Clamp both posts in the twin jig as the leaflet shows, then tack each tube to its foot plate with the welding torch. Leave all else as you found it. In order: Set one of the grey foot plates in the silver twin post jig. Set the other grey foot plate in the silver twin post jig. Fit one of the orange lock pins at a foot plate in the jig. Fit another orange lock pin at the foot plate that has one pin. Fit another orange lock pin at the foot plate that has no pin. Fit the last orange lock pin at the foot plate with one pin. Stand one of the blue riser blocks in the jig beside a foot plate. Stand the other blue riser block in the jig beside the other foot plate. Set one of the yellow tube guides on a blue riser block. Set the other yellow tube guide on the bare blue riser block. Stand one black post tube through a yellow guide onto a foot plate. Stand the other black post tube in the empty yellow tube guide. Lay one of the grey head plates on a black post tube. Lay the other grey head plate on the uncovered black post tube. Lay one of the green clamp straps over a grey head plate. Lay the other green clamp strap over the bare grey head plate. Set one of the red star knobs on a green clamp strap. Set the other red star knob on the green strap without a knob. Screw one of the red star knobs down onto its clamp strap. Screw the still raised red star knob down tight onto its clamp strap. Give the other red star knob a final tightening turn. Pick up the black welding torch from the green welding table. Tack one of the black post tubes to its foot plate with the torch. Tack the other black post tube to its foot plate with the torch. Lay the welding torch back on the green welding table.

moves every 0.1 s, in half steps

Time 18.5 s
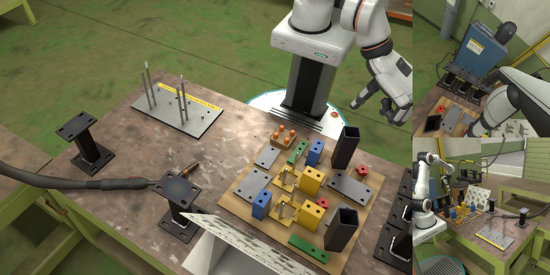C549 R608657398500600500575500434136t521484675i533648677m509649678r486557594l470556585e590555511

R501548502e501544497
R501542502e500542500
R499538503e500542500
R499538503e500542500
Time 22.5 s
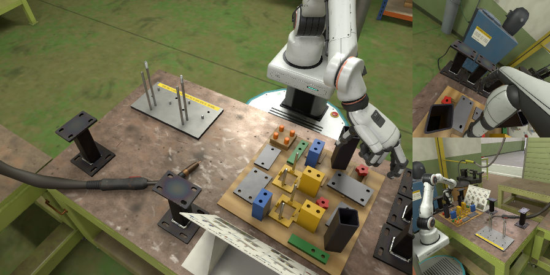C549 R608696398500600500575500434136t521484675i533648677m509649678r486557594l470556585e590595512

hold
hold
R502514504
R504532503
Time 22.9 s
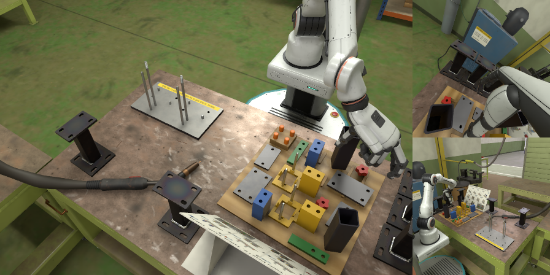C549 R608697398500600500575500434136t521484675i533648677m509649678r486557594l470556585e590595511

R504550505
R505560506498500501500
R508574507
R507580505
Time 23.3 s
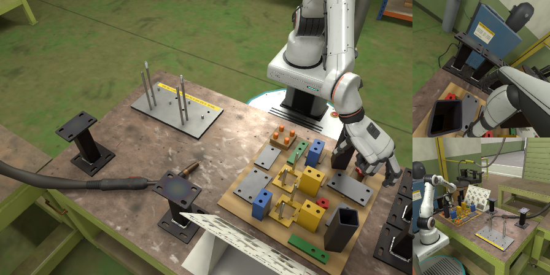C549 R609708399500600500575500434136t521484675i533648677m509649678r486557594l470556585e590598507

R504572505
R502558504499500498500
R501540502
R499526503
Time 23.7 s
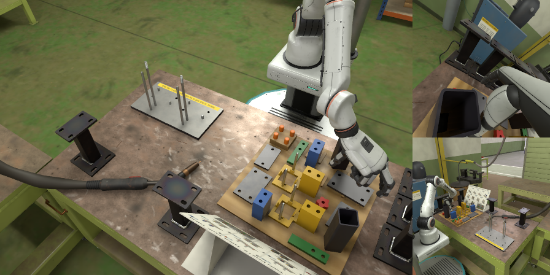C549 R610724399500600501575500434136t521484675i533648677m509649678r486557594l470556585e590601501

R499510503
R499502503
hold
hold
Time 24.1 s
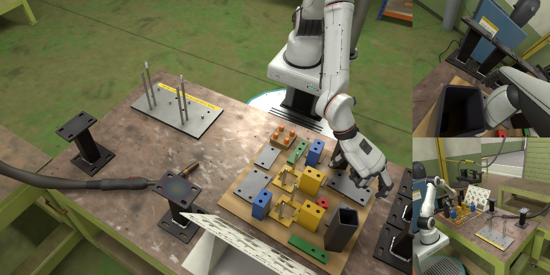C549 R610726399500600500575500434136t521484675i533648677m509649678r486557594l470556585e589602500

hold
hold
R500496504
hold
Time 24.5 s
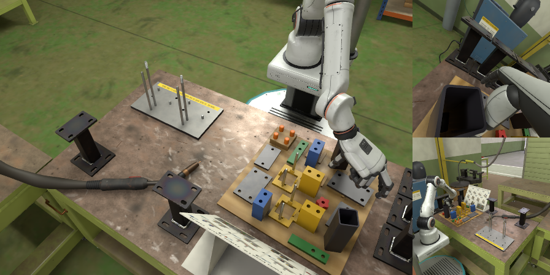C549 R610726399500600500575500434136t521484675i533648677m509649678r486557594l470556585e590602501

R501496502
hold
hold
hold
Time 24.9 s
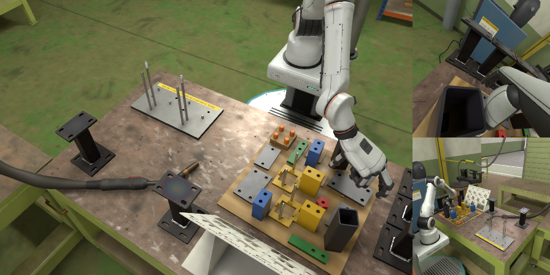C549 R610725399500600500575500434136t521484675i533648677m509649678r486557594l470556585e590602501

hold
hold
hold
hold
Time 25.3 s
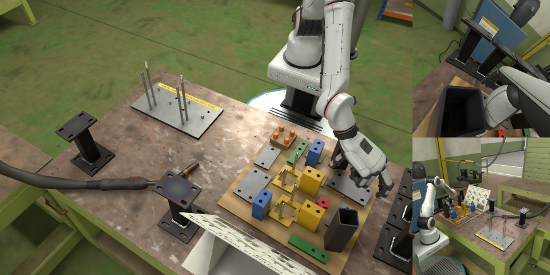C549 R610725399500600500575500434136t521484675i533648677m509649678r486557594l470556585e590602501

hold
hold
hold
hold
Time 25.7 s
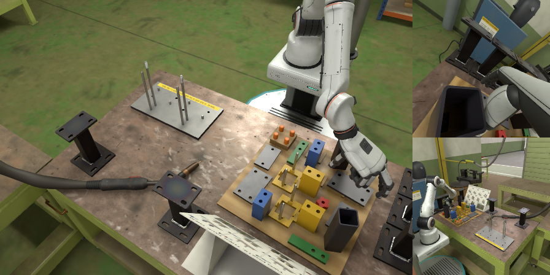C549 R610725399500600500575500434136t521484675i533648677m509649678r486557594l470556585e590602501

hold
hold
hold
hold
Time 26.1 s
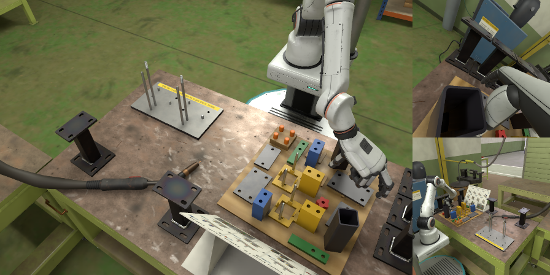C549 R610725399500600500575500434136t521484675i533648677m509649678r486557594l470556585e590602501

hold
hold
hold
hold
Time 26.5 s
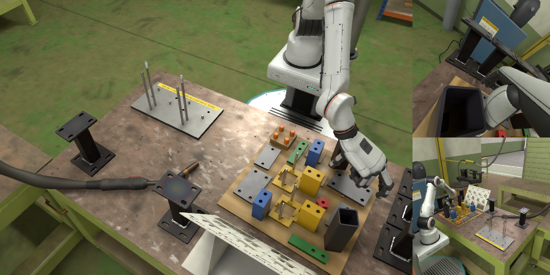C549 R610725399500600500575500434136t521484675i533648677m509649678r486557594l470556585e590602501

hold
hold
hold
hold
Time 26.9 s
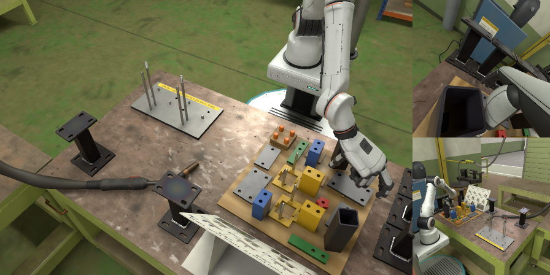C549 R610725399500600500575500434136t521484675i533648677m509649678r486557594l470556585e590602501

hold
hold
hold
R499512503
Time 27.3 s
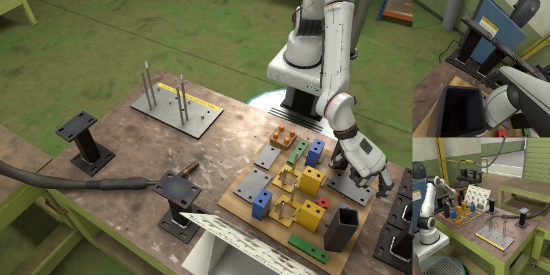C549 R610725399500600500575500434136t521484675i533648677m509649678r486557594l470556585e590602501

R499526503
R501534502498500501500
R501530502
R499526503
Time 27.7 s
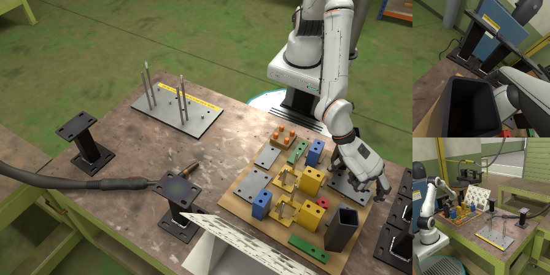C549 R610732399500600500575500434136t521484675i533648677m509649678r486557594l470556585e589604498

R499520503
R501510502
hold
R499498503
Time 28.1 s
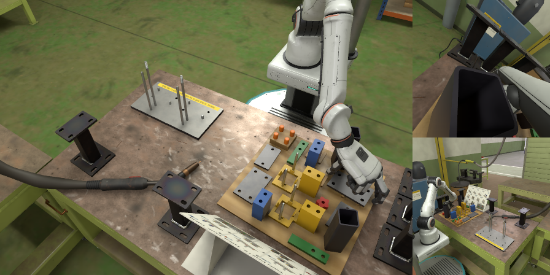C549 R611735399500600499575500434136t521484675i533648677m509649678r486557594l470556585e589605496

hold
Rt500502501i500495501m500498500
Rt500507501i500489501m500492500
Rt500511501i500493501m500488500
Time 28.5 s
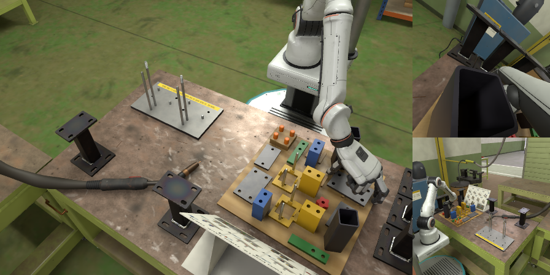C549 R610735399500600499575500434135t521487676i533642678m509646678r486557594l470556585e589605496

Rt500507501i501496500m500489500
Rt500501500i500501500m500495500
Rt500515502i500493501m500494500r500500499l500500498
Rt501533503i499485502m500486500r500500496l501500496
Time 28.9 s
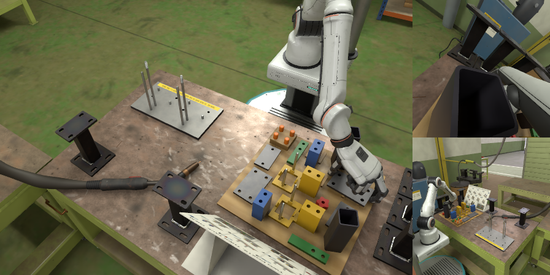C549 R610735399500600499575500434126t522492676i534640678m509640678r486557594l470556584e589605496

Rt501549501i499477502m500478499
Rt501547501r500500496l501501496
Rm500477499r500500496l501501496
Rt502545500r500500496
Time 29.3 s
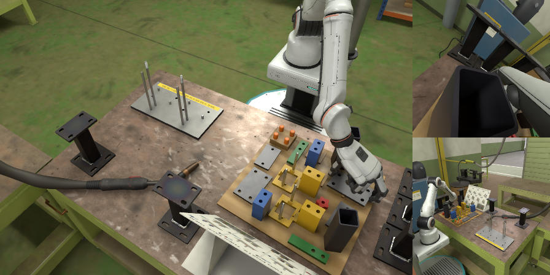C549 R610735399500600499575500434123t521494677i534638678m509639678r486557589l470556580e589605496

Rm499478499r500501496l500501497
Rr500501496l500501497
R498484501
R498470501t502543501i499479502m500479500r499501496l500501497
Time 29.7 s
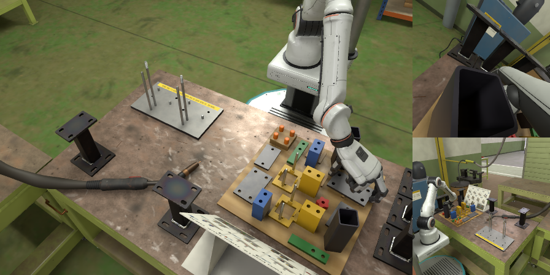C549 R610735399500600500575500434123t521494677i534639678m509639678r486558583l470558575e589605496

R497462499t502542501l500501497
R499462498r499502498
R500474500t501544500r500502498l500501499
Rt501545500i499478502m499478499r500502499
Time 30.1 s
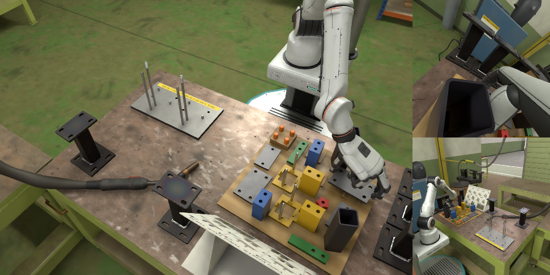C549 R610729399500600499575499434123t522494677i534639678m509639678r486559580l469559573e589603499

hold
hold
hold
hold
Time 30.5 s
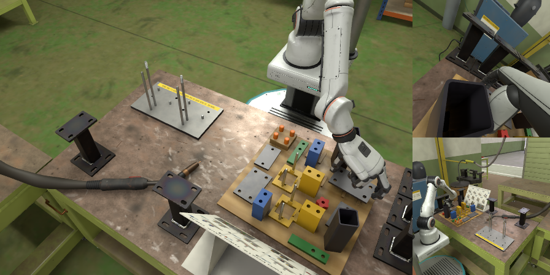C549 R610729399500600500575500434123t522494677i534639678m509639678r486560580l469560572e589603499

hold
hold
hold
hold
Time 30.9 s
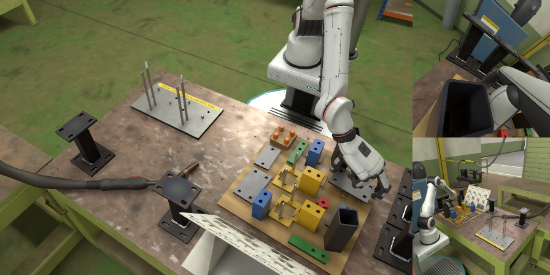C549 R610729399500600500575500434123t522494677i534639678m509639678r486560580l469560572e589603499

R499494503
hold
hold
hold
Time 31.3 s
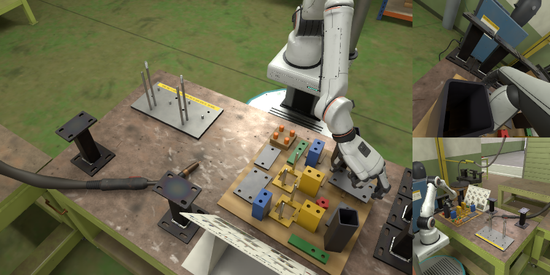C549 R610729399500600500575500434123t522494677i534639678m509639678r486560580l469560572e589603499

hold
hold
hold
hold
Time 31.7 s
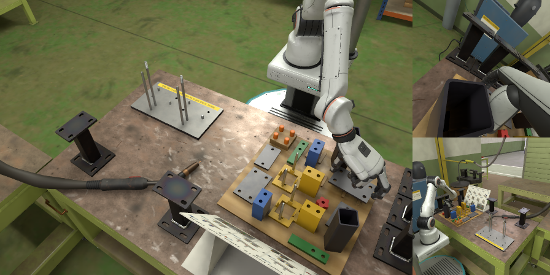C549 R610729399500600500575500434123t522494677i534639678m509639678r486560580l469560572e589603499

hold
hold
hold
hold
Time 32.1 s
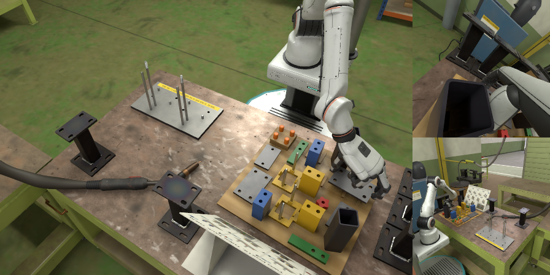C549 R610729399500600500575500434123t522494677i534639678m509639678r486560580l469560572e589603499

hold
hold
R493476499499506503500
R483458497499514503500
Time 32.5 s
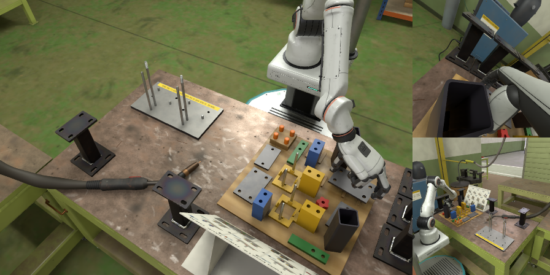C549 R610729399500600500574500433123t522494677i534639678m509639678r486560580l469560572e589602500

R473438495499524503500
R466430499502530504500
R459424502500532504500
R454426507500536504500
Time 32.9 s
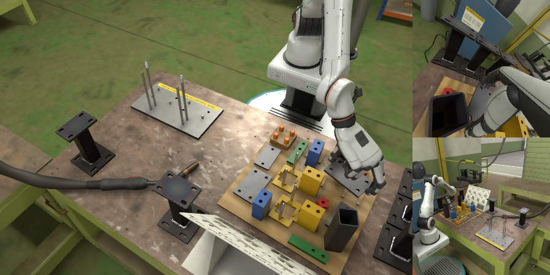C549 R602715398498600500558502419123t522494677i534639678m509639678r486560580l469560572e590596509

R450432516500538504500t500544500m500478499r499501499
R449438523499538503500
R446448531501536502500
R444456536501536502500t501543501
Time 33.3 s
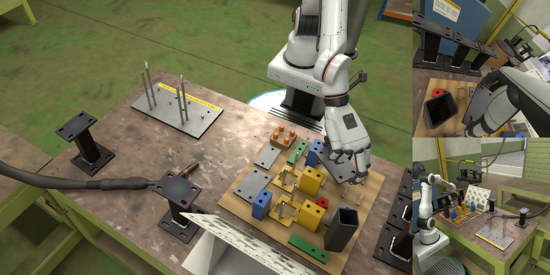C549 R591702402498600501532502405123t521494677i534639678m509639678r485561579l469560572e590590522

R443466543501538502500
R442470551501538502500
R442476555501536502500
R441480556501536502500
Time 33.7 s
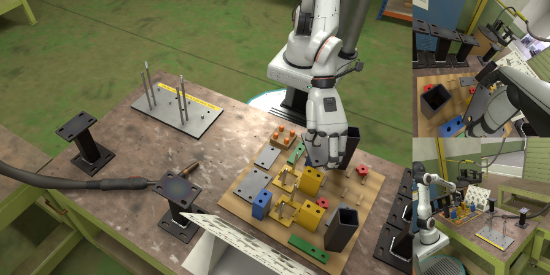C549 R579697412499600501504501400123t521494677i534638678m509639678r485561579l469560572e591587534

R441486560503538501500
R440488563503538501500
R439490566501536502500
R437490567501536502500
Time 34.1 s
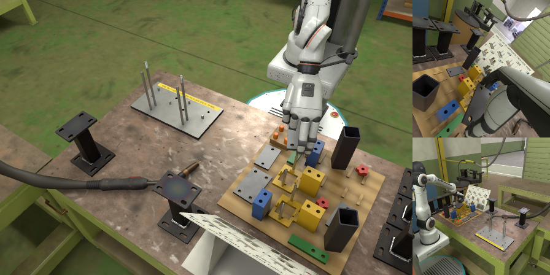C549 R566695424501600501476501403123t521494677i534638678m509639678r485561579l469560572e593585546

R440492568504536503500
R441494567504536503500
R440494568502538504500
R440494568503538505500t502544501
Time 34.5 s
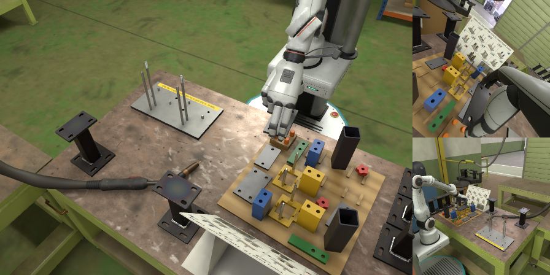C549 R554695437502600501453501412123t521494677i534638678m509639678r485561579l469560572e596585556

R441496567503538505500
R441498565503538505500
R441498567503538505500
R441500567503536505500
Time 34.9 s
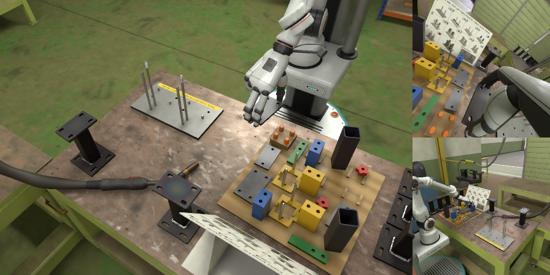C549 R540695452500600499427500432123t521494677i534638678m509639678r485561579l469560572e599586563

R441500567503536505500
R440502568502538504500
R439504566502538504500
R441506565504538505500
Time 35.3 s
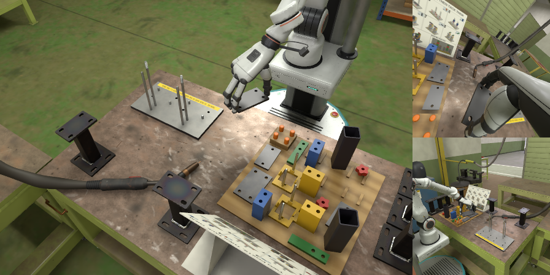C549 R527696466499600498411499455123t521494677i534638678m509639678r485561579l469560572e602586565

R440506563504538505500
R438508564504538503500
R437514562504538503500
R439516557504538503500
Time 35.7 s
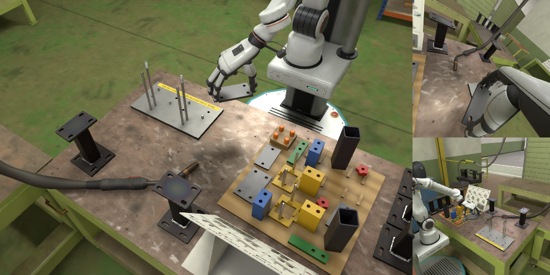C549 R513699478498600499402498481123t522494677i534638678m509639678r485561579l469560572e601586561

R437518553504540503500
R436522547504538503500
R434528543505538502500
R435532536505538502500
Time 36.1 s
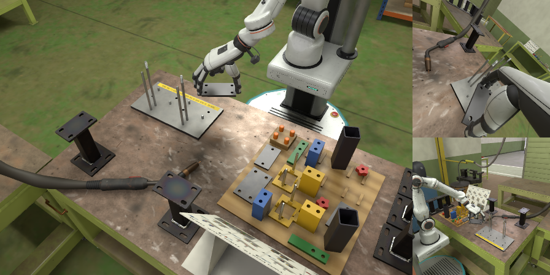C549 R499704488499600500401499510123t522494677i534638678m509639678r485561579l469560572e594585552

R433538531504538503500
R435544525504538503500
R435548521504538503500t503544501i498478502
R436550516504536503500
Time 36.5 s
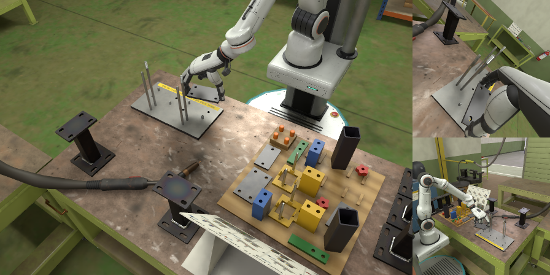C549 R485714493499600502408498538123t522494677i534638678m509639678r485561579l469560572e579587539

R445550511503532501500
R461548506503524501500
R478540504
R495530503501504502500
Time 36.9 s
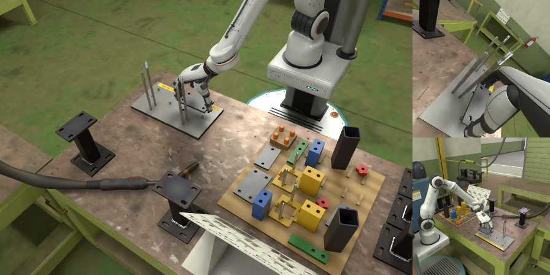C549 R475725495500600503416498554123t523494677i533638678m509638678r485561579l469560572e566593529

R503514501
hold
hold
Rt500544500
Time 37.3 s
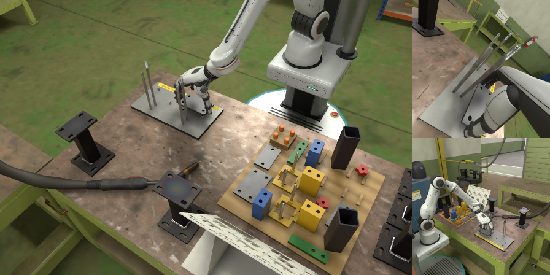C549 R475727495499600503416498554123t523494677i533638678m509638678r485561579l469560572e565594528

hold
hold
R501496502502500499500
Rt500542501i499479502m499480499
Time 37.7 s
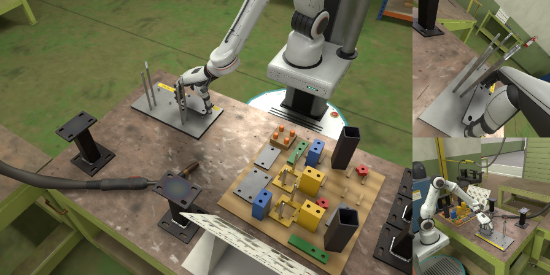C549 R475727495499600503416498554123t523494677i533638678m509639678r485561579l469560572e565594527

hold
Rt499541501i499480502
hold
hold
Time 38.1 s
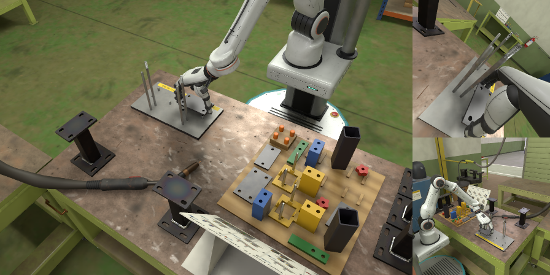C549 R475727495499600503416498554123t522494677i533638678m509639678r485561579l469560572e565594527

hold
hold
hold
hold
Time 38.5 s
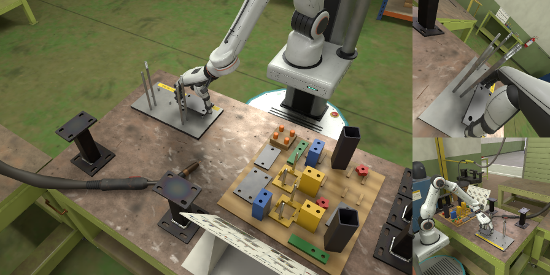C549 R475727495499600503416498554123t522494677i533638678m509639678r485561579l469560572e565594527

hold
hold
hold
hold
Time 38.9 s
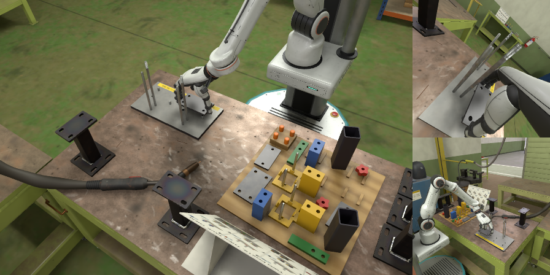C549 R475727495499600503416498554123t522494677i533638678m509639678r485561579l469560572e565594527

R503494501
hold
hold
hold
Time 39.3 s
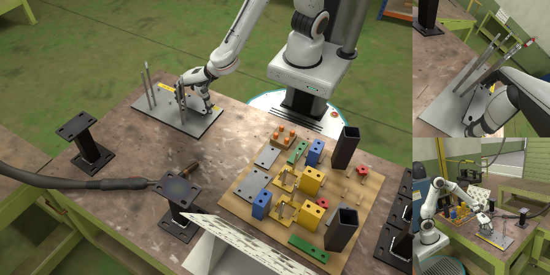C549 R476727495499600503416498554123t522494677i533638678m509639678r485561579l469560572e565594527

hold
hold
hold
hold
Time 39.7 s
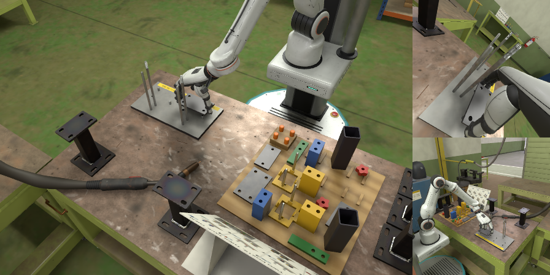C549 R476727495499600503416498554123t522494677i533638678m509639678r485561579l469560572e565594527

hold
hold
hold
hold
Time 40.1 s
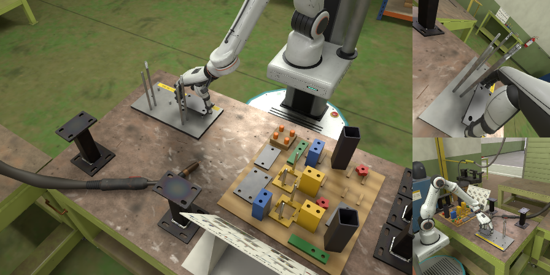C549 R476727495499600503416498554123t522494677i533638678m509639678r485561579l469560572e565594527

R495504503503500501500
R490514503504502500500t500542501i499479502m500480499
R495516503
R498510501
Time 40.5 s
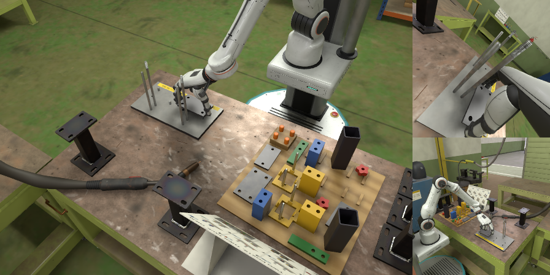C549 R474730495500600505417497555123t522494677i533638678m509639678r485561579l469560572e562596525

R501504502
R503504501
R503504501
R503504501
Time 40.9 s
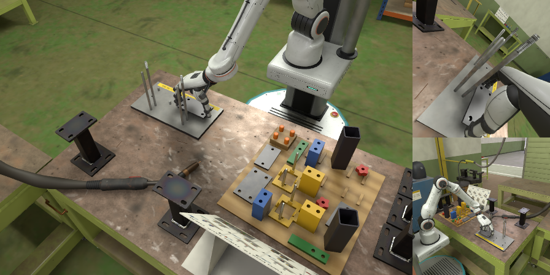C549 R474732495499600505417497555123t522494677i534638678m509639678r485561579l469560572e561596524

R501504502
R502504504
hold
hold
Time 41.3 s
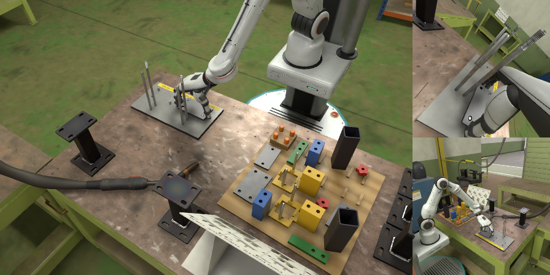C549 R474734495499600505417497555123t523494677i534638678m509638678r485561579l469560572e560597524

R501496502
hold
Rt498542501
R501500502
